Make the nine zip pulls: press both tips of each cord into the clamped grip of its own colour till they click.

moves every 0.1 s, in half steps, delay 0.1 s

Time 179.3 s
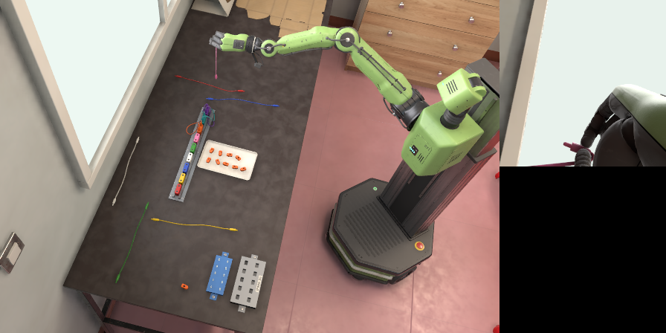C557 R490831607431525567429462441000t518537606i519556607m506545562r490544556e613811592

hold
hold
B506500503
B516500508
B528500515
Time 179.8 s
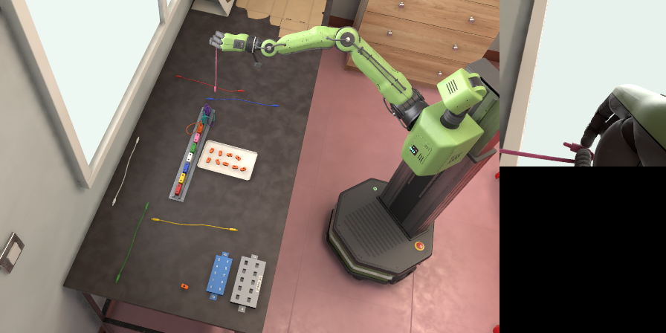C557 R490830606430526567429462441000t518537606i519556607m506545562r490544556e612811592

B540501522
R493504495 B550501527
B557502530
R498502496 B562502532
B564502533
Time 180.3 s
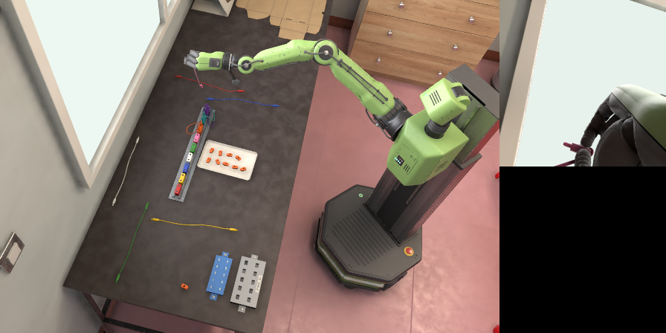C557 R464831575425526561434462435000t518537606i519556607m506545562r490544556e587810571

B564502532
B561502532
B557502529
B549501525
B540501520
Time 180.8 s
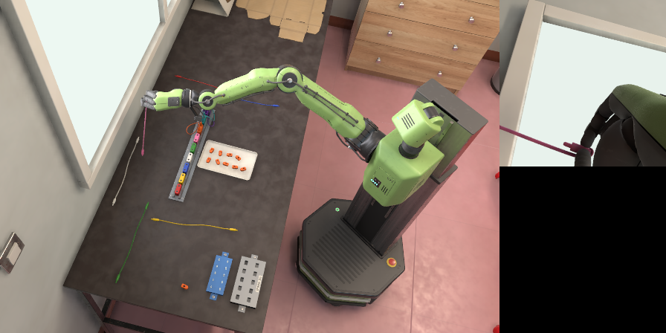C557 R431831525418526551442462428000t518537606i519556607m506545562r490544556e554811537

B529501515
R505496506 B516500509
hold
R507494505
hold
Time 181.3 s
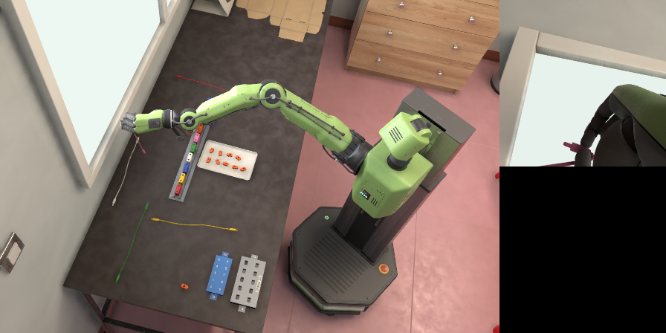C557 R419831505416526548446462425000t518537606i519556607m506545562r490544556e542811523

hold
hold
hold
hold
hold
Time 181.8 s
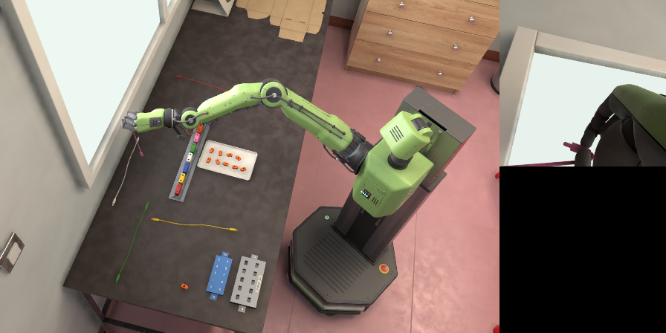C557 R420831506416526548446462425000t518537606i519556607m506545562r490544556e542811523

hold
hold
hold
hold
hold
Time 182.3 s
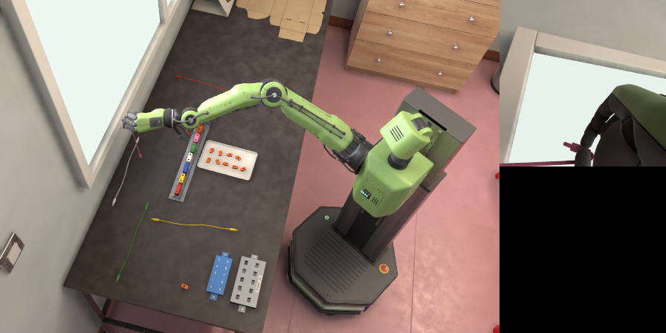C557 R420831506416526547446462425000t518537606i519556607m506545562r490544556e542811523

hold
hold
hold
hold
hold
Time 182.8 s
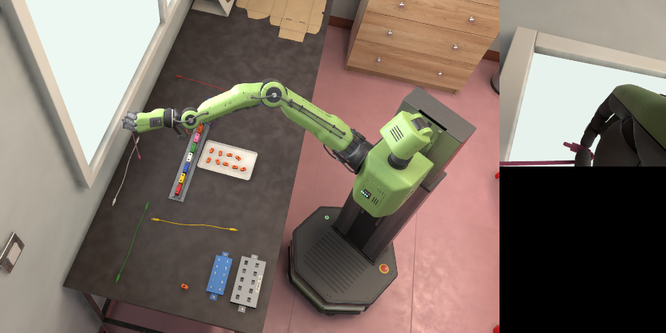C557 R420831506416526547446462425000t518537606i519556607m506545562r490544556e542811523

hold
hold
hold
hold
hold
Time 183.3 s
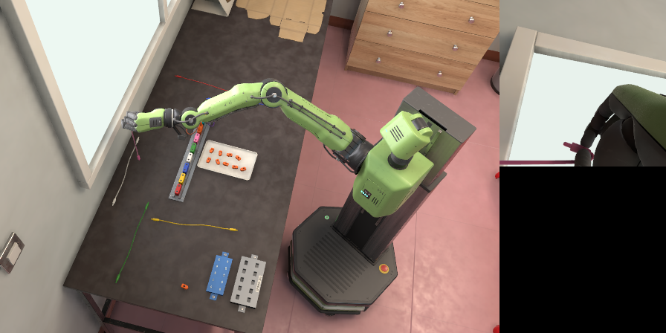C557 R420831506416526547446462425000t518537606i519556607m506545562r490544556e542811523

hold
hold
hold
hold
hold
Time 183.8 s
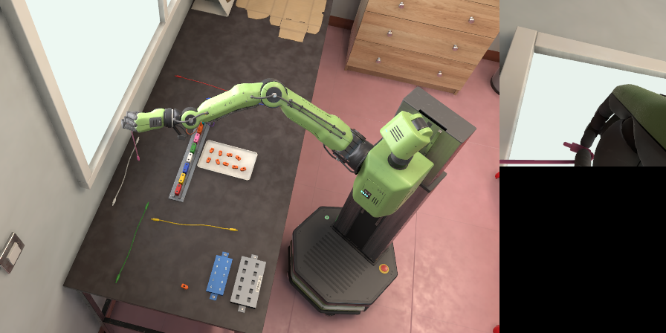C557 R420831506416526547446462425000t518537606i519556607m506545562r490544556e542811523

R517500504500502504500
R531502511503506508500
R545502526505512512500
R548500539505516514500
R526498558507522511500t500507497i501493497
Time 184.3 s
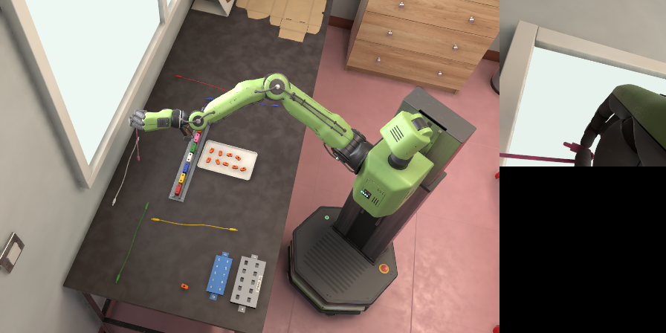C557 R427831510418519553444460427000t518537606i519556607m506545562r490544556e545811531

R495498571509524507500t501508496i502492496
R471500567509520505500t500507497
R464502556506514501500t500506497i501494496
R470500541504508502500t500507497i500493496
R479498530502506502500t500506497
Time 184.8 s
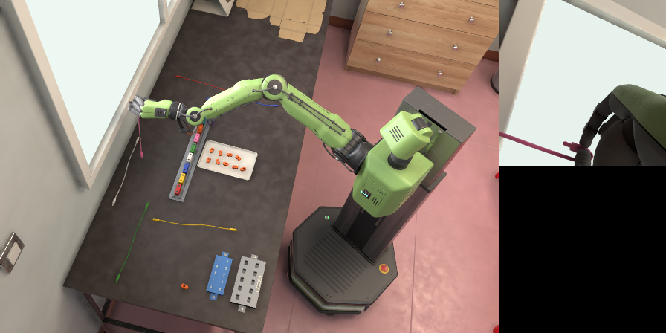C557 R424830527427511567434461435000t518537606i519556608m506545562r490544556e544815533

R490498517
hold
hold
hold
hold
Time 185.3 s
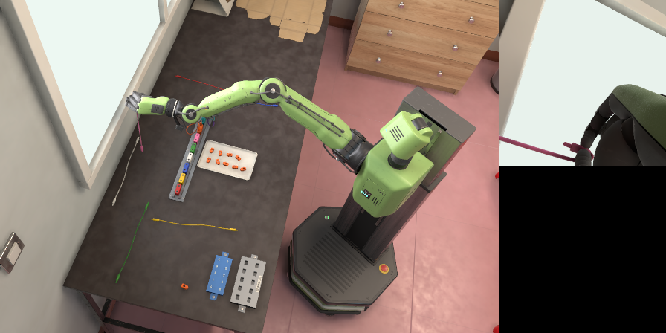C557 R422830530428510569433462436000t518537606i519556608m506545562r490544556e543816531

hold
hold
hold
hold
hold
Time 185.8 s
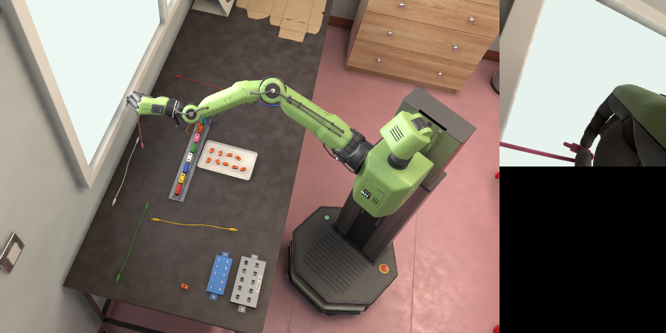C557 R422830530428510569433461436000t518537606i519556608m506545562r490544556e543816531

hold
hold
hold
hold
hold
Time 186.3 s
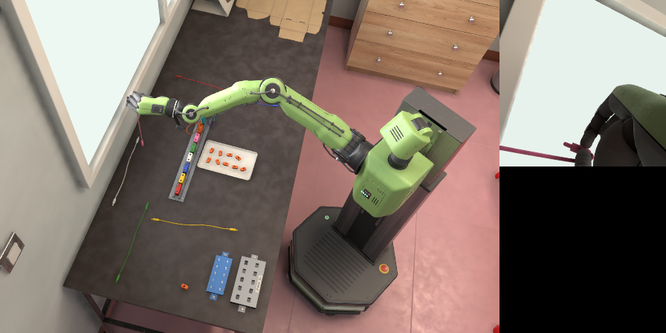C557 R422830530428510569433461436000t518537606i519556608m506545562r490544556e543816531

hold
hold
hold
hold
hold
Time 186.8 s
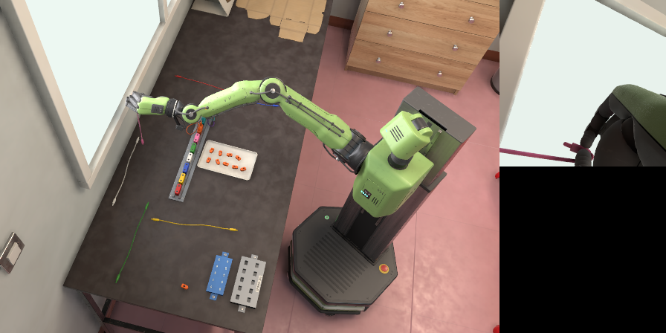C557 R422830530428510569433461436000t518537606i519556608m506545562r490544556e543816531

hold
hold
hold
hold
hold
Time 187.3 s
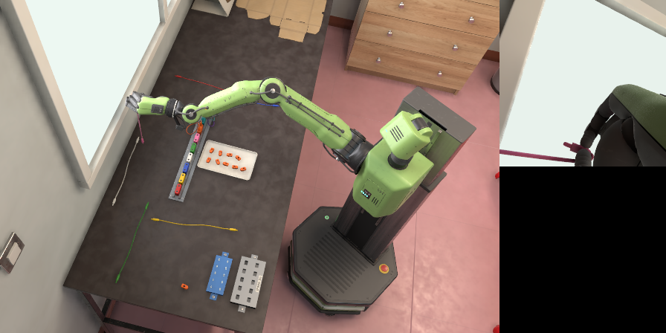C557 R422830530428510569433461436000t518537606i519556608m506545562r490544556e543816531

hold
hold
hold
hold
hold
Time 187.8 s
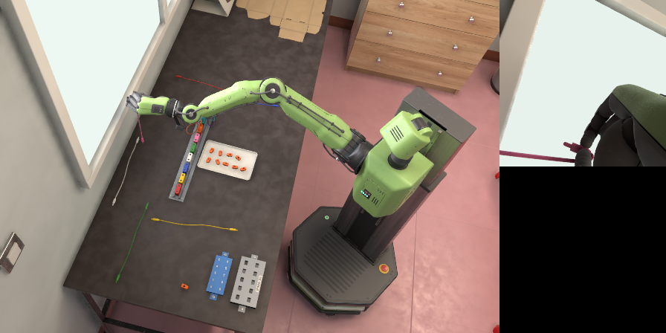C557 R422830530428510569433461436000t518537606i519556608m506545562r490544556e543816531

hold
hold
hold
R500524498502502498500
R502550496504504498500
R505572493506506495500
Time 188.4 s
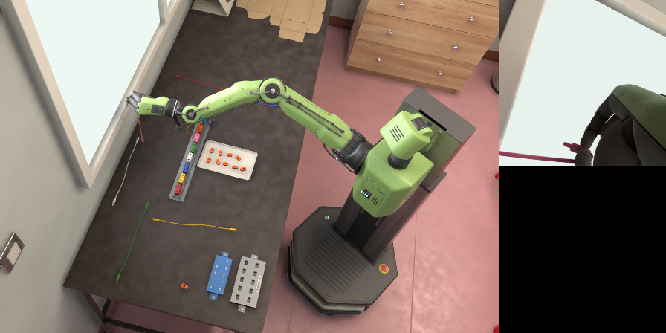C557 R422832530429510569433462436000t518537606i519556608m506545562r490544556e542817530

R516580498508510497500
R541576512506514497500
R565566523506520497500t501507497
R580554532504524498500t501509496i502491495
R586544535502528496500t501510495i502490494
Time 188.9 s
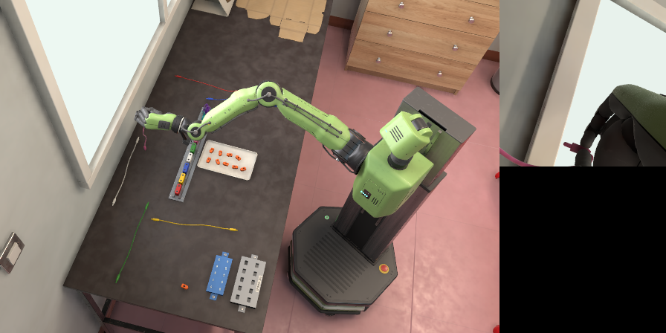C557 R430851531437508577425468442000t518537606i519556608m506545562r490544556e542822534

R588536537501530494500t501512494i502489493
R588530535501534492500t502513493i503487492
R586526535499536492500t502514492i502486491
R580524532497536490500
R576530530497536486500
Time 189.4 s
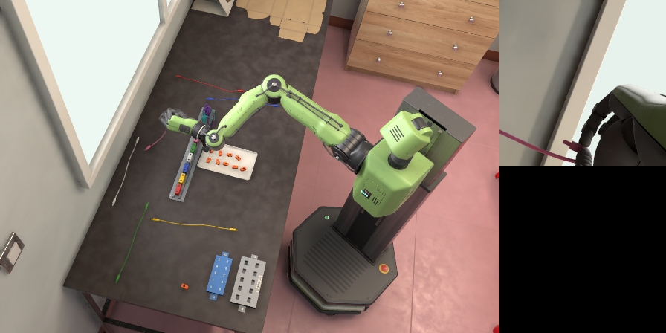C557 R454861541462511592410473466000t517538606i519556608m506545562r490544556e548837550

R569538529494534484500t502514491i503485490
R561556526490530481500
R550572521488526479500
R536582516486520477500
R523586510484514478500t502510494i502489493
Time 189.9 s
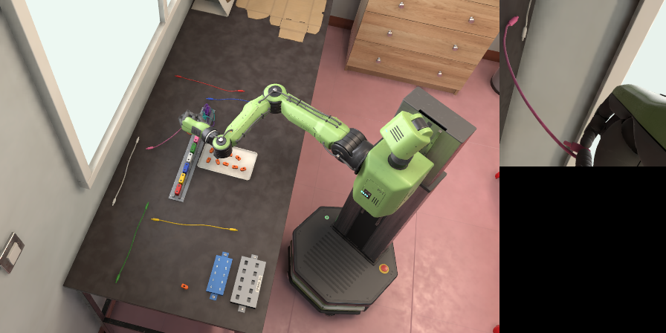C557 R472875548492522597401487494000t517538606i519556608m506545562r490544556e551856554

R514580503488506483500t501506497i501492496
R508568501493498491500
R504554502498494496500
R502540500498492500500
R500520498
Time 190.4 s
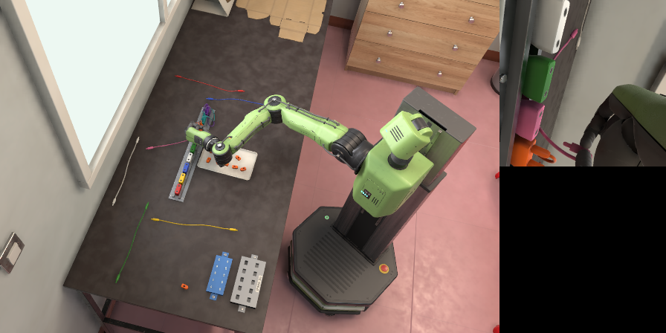C557 R476895549499531595400499499000t517538606i518555609m506545562r490544556e554869553

R500506498
hold
hold
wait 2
R500504500498502500500
R502508500496504498500t502510494i502491494m500500501
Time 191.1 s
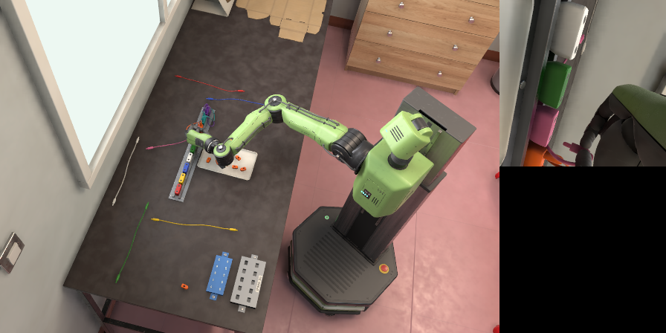C557 R476898549497531595400499497000t517538606i518555609m506545562r490544556e555869554

R502514498496500498500i502490494
R500516498498496500500t502511494
R500514500500496500500
R502510500500496500500
R502508498500496500500
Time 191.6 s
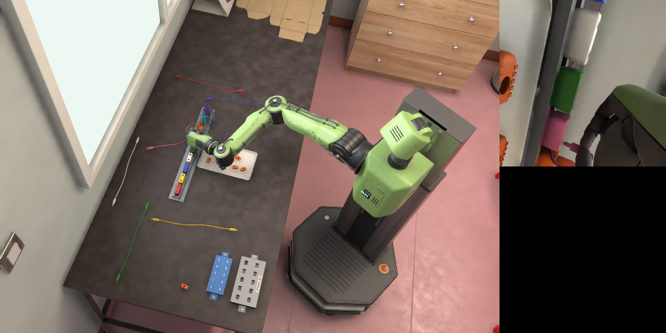C557 R476902549496534594400499496000t517538606i519555609m506545563r490544556e555871554

R500506496500496500500
Rt502511494i502489493
Rt503514492i503487491
Rt503515490i502484489
Rt503517489i500482486
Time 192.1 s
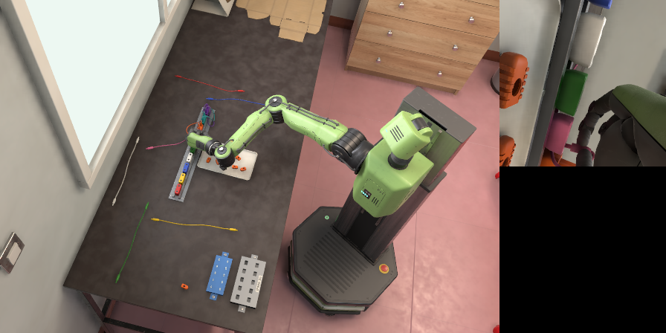C557 R476903548494533594400499494000t516538606i521556609m506545563r490544556e555870554

Rt504515491i502485489m500500499
Rt504514492i502486491
Rt504512493i502488492
R502502500t505518488i504482487
R504502500t506523484i505478482m500500501
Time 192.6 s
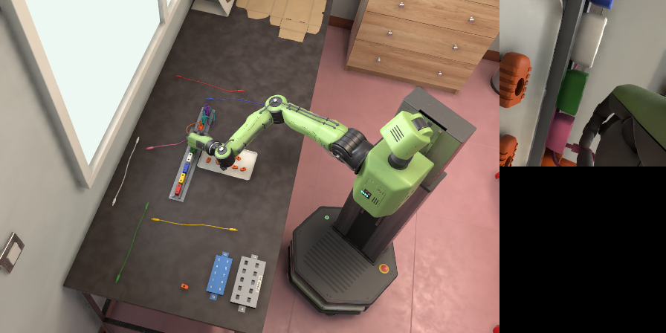C557 R477903548494533594400499494000t516538606i519555609m506545562r490544556e556870554

R504504500t506525481i505476479
R504506502t507527478i507474477
R504508502t507528477i507473475
R504512502
R506514501
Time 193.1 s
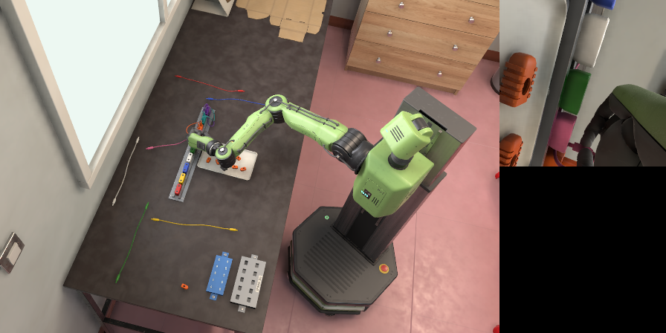C557 R477904548494533594400499494000t516540606i518556609m506545563r490544556e556870554

R506514501
R504516504
R506516503
R504516504500498498500t508525479i508470474
R502512502
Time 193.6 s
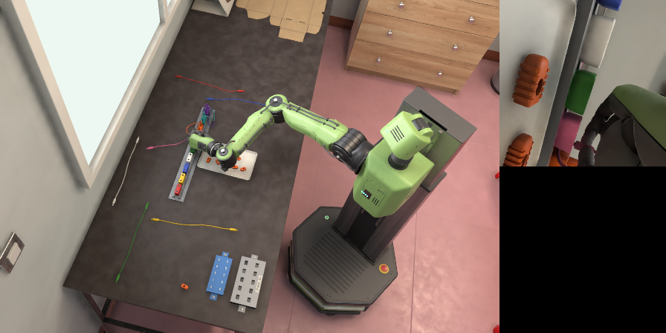C557 R478905548493534594400499494000t516542605i518558609m506545563r490544556e556870555

hold
hold
R502504502
R502498502500504498500t505519485i506475482
Rt502507496i502490495
Rt500499500i500501500
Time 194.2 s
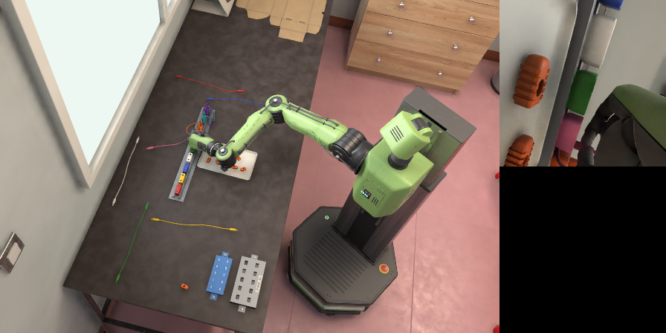C557 R478905548495534594400499495000t517541606i518558609m506545563r490544556e556870555

Rt500498500i500503500
R504500502t499497499i499504500
Rt499496500i499504500
Rt500490502i499507499m500499505r500498504
Rt501491502m500500506r500497506
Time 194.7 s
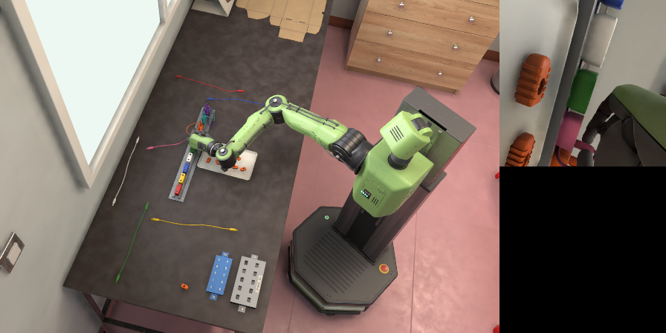C557 R478905549495534594400499495002t516537605i518563609m506545563r490543556e556871555

Ri500502499m500500506r500498507
Rt501498500i500498500m500500506r500499506
Rt501499499m500499505
Rm500499504r500499503
hold
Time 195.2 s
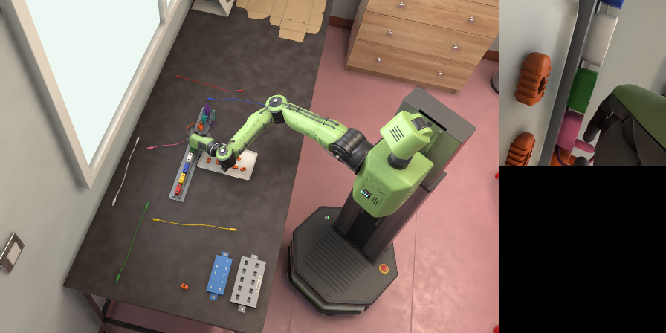C557 R478905549495534594400499495010t517529606i517565608m506544573r490540565e556871555

Rr500500501
hold
R500498496500498500500
R500490484500494500500
R501480472500492500500
R499468470496496502500
R493464475492504505500
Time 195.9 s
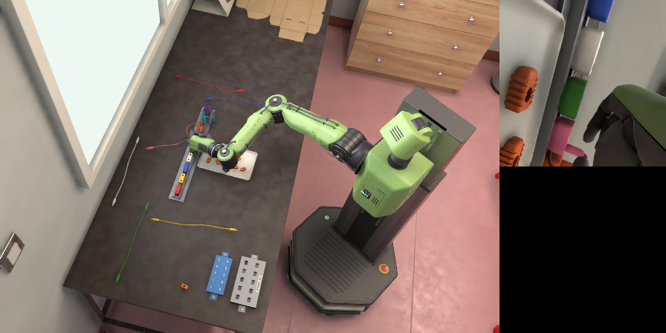C557 R478902545491534594400499491010t518529606i517565608m506544574r490540566e556870554

R484472486483510510500
R474484497475514513500
R468492501471516515500
R466494502472516517500
R468496501472516517500
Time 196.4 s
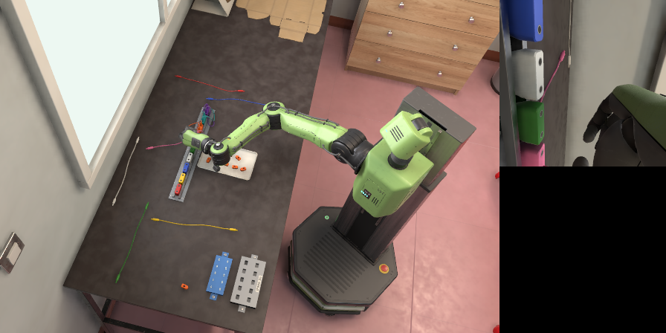C557 R472897542497552586401488504010t518529606i517565608m506544574r490540566e553874550

R468498501472516517500
R468498499470516517500
R466502500470516517500
R468504499472516517500
R468506497472516517500
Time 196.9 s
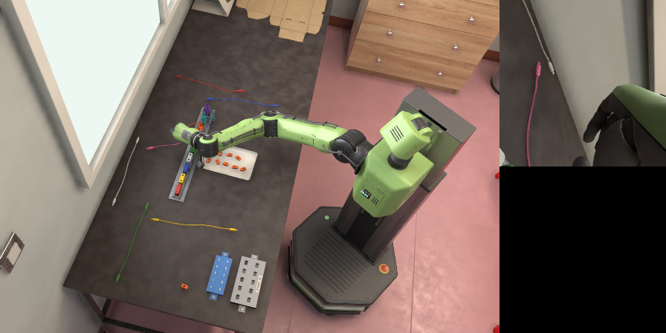C557 R463898541499573568406477524010t518529606i517565608m506544574r490540566e549878542

R468508497471516515500
R468510497471516515500
R468510497472516517500
R468510497472518517500
R468510497472518517500
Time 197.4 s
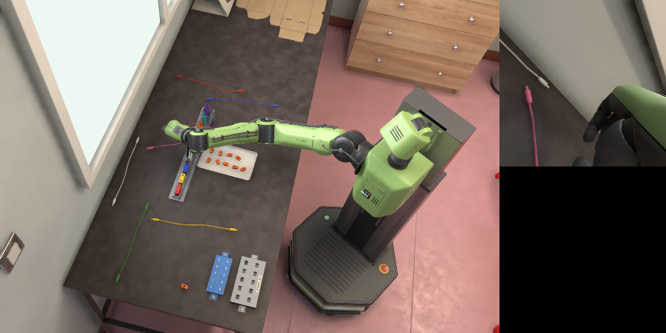C557 R454901540496589546415473545010t518529606i517565608m506544574r490540566e545880534

R467512495471518515500
R467510495471518515500
R467510493472518517500
R467512493472518517500
R469512495472518517500
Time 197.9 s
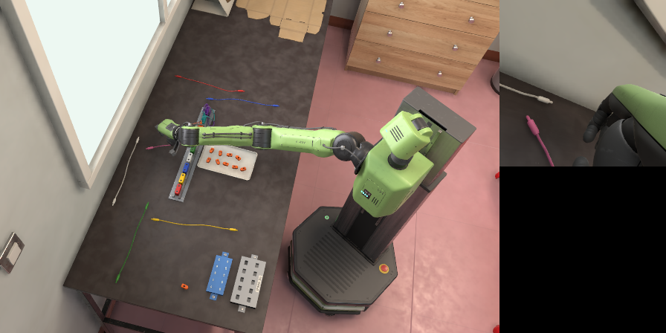C557 R445905538488597521429477566010t518529606i517565608m506544574r490540566e541878526

R469512495472518517500
R469510493472518517500
R471510493471518515500
R473510493471518515500
R473510493474518517500
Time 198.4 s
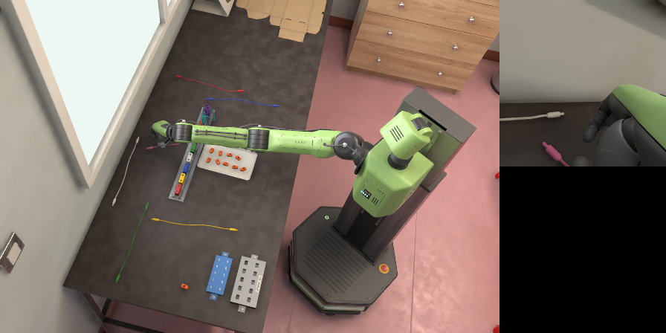C557 R436908535475597497444488582010t518529606i517565608m506544574r490540566e537874519

R475510495474516517500
R479510494477514514500
R485510495481512510500
R494520497489506507500
R498530500e504504496
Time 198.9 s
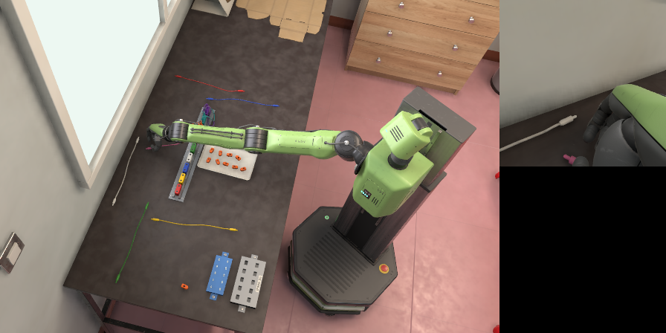C557 R430911533462591482457500590010t518529606i517565608m506544574r490540566e534868515

R500522500
R500510500
hold
hold
hold
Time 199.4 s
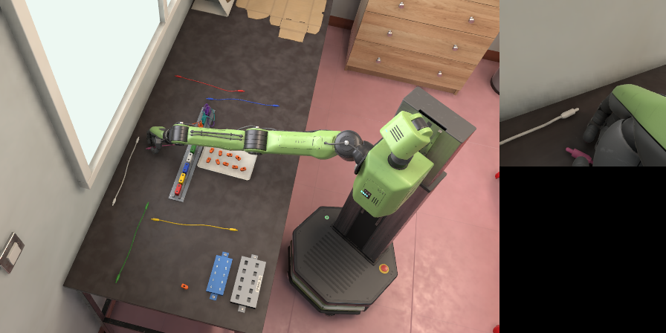C557 R430915533461590481457500590010t518529606i517565608m506544574r490540566e534869514

hold
hold
hold
R500500502
hold
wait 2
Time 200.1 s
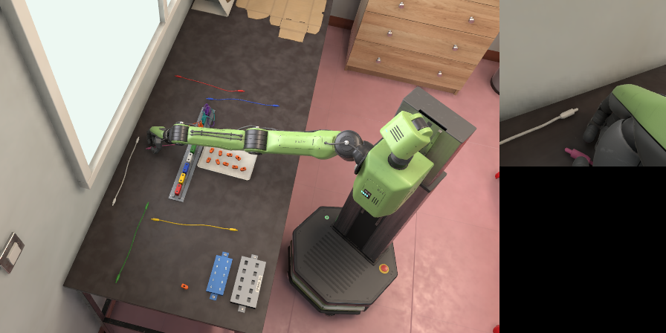C557 R430915534461590481457500590010t518529606i517565608m506544574r490540566e534869514

R502504498498506504500
R502510498499510506500
R502512500498506504500
R502512500t500503500i501497499
R500510498t500504499i501496498
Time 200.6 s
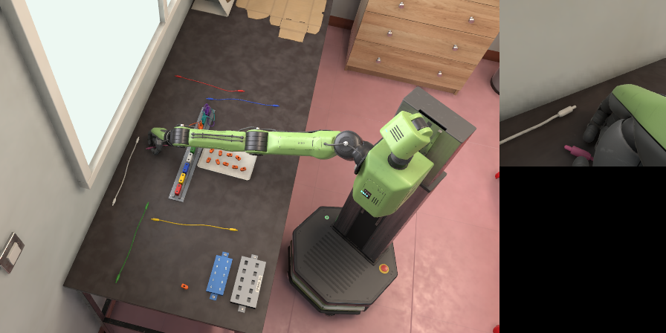C557 R430917534458589482461500592010t518529606i517565608m506544574r490540566e535872515

R500508500500500502500t500503500i500497500
R500504500t500504498i500496498m500500499r500500499
Rt501508496i502492496m500500497r500500497
Rt501510496i502490495
Rt501506498i501494498m500500497r500500497
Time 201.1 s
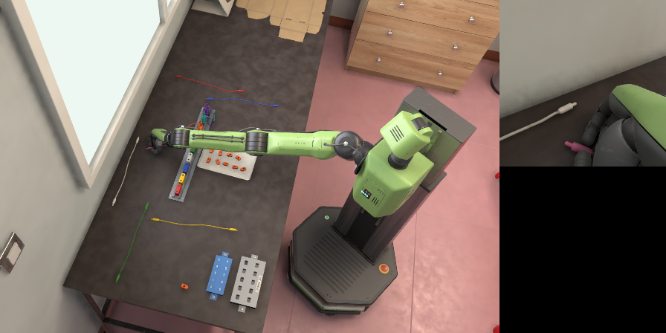C557 R430918533457589482461500592000t518536604i519558605m506544572r490540564e535872515

Rt501507497i501493497m500500497r500500497
Rm500500497
R500502500t500509495i501491496m500500497r500500497
Rt500510495i501490496m500500497r500501497
Rm500500497
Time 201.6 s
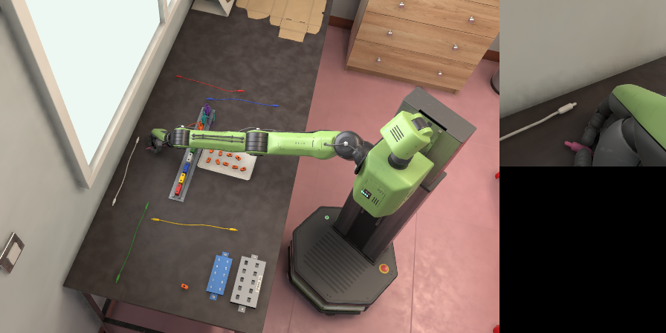C557 R430918533457588482461499592000t518537605i519557606m506544568r490540560e535872515

Rt501512494i502488494m500500497r500501497
R500502500m500500497r500501498
R500490500500500498500t501513493m500501498
R500478502502498496500t502513493i498488493r500501499
R502470502506496495500
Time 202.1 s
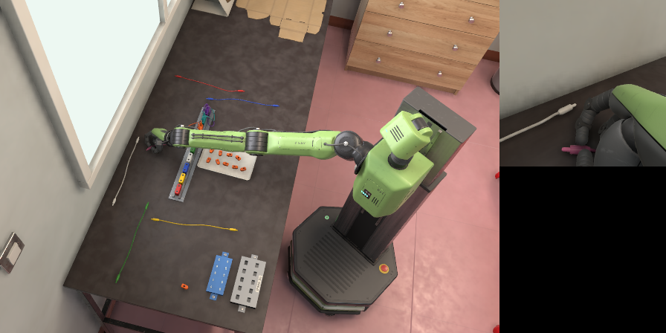C557 R430917534458589482461500592000t516538605i525556607m506544563r490542557e535872515

R508472501509494493500t504514493i498487492m500501499r500501499
R515480505517488490500
R519486506523484488500
R523488506527484485500
R525486505527482485500
